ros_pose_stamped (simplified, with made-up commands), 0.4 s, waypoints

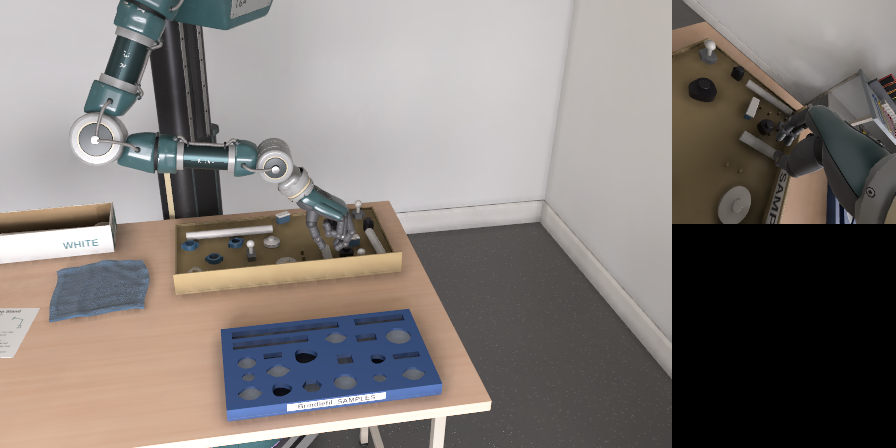R 349 -87 801, 3 -4 -100, 76 65 0, 15, tips 15 34 123, 24 64 125, 6 64 124, -10 40 65, -21 39 58. Base. Camera 1059 -1209 1600, -46 74 -49, 85 52 0
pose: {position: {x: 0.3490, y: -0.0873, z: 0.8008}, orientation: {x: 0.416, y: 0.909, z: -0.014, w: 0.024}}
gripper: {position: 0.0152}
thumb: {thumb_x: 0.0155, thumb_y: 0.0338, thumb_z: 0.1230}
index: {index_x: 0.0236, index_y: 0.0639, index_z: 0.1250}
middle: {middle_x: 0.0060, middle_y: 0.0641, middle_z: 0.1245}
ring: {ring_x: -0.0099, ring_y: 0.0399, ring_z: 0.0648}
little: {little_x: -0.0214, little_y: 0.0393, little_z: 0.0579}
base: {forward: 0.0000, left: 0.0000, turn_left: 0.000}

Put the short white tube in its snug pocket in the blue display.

pose: {position: {x: 0.3490, y: -0.0872, z: 0.7896}, orientation: {x: 0.412, y: 0.911, z: 0.003, w: -0.002}}
gripper: {position: 0.0226}
thumb: {thumb_x: 0.0152, thumb_y: 0.0277, thumb_z: 0.1247}
index: {index_x: 0.0236, index_y: 0.0659, index_z: 0.1260}
middle: {middle_x: 0.0060, middle_y: 0.0657, middle_z: 0.1257}
ring: {ring_x: -0.0099, ring_y: 0.0399, ring_z: 0.0658}
little: {little_x: -0.0211, little_y: 0.0392, little_z: 0.0599}
base: {forward: -0.0001, left: 0.0002, turn_left: 0.000}
